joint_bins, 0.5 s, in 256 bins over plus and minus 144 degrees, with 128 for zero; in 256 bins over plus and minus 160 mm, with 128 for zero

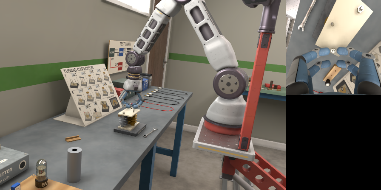R joints 10 29 122 1 29 -42, 700 -76 93, 1 0 -100, 85 53 1, 15, tips 18 -15 131, 18 16 130, -18 15 131, -18 -15 131. Torso joints 482. Base. Camera 281 1070 442, 29 -93 -22, -94 -32 9

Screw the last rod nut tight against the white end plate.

126 128 127 128 128 74 26 128 130 128 128 126 128 128 126 128 128 130 128 128 128 128 128
